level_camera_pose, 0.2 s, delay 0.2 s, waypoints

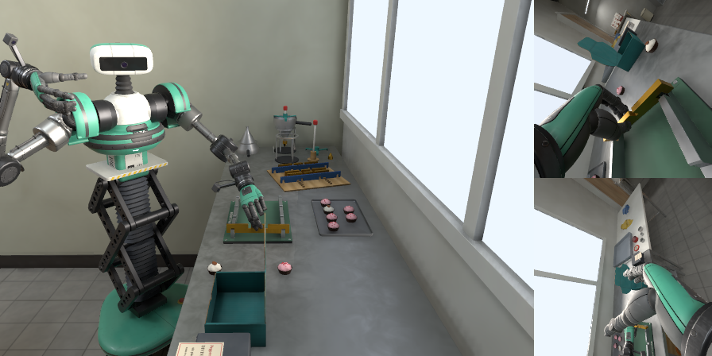R -502 134 1063, 100 4 8, 5 40 -92, 96, tips 15 -12 123, 21 106 124, 4 106 125, -13 107 122, -28 104 102. L -34 606 1190, 41 87 -26, -1 29 96, 5, tips 14 -35 124, 23 -54 126, 6 -55 126, -10 -42 56, -22 -42 51. Base. Camera 660, 0 35 94, 100 0 0
R374534516600504508505540408096t500500500i500500500m500500500r500500500l500500500 L491651547541587474499529596005t500500500i500500500m500500500r500500500l500500500 B500500500

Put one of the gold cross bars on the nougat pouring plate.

R375534516600504507505540408096 L491653548541588477498527596000t502482493i499511496m500506496l501501500
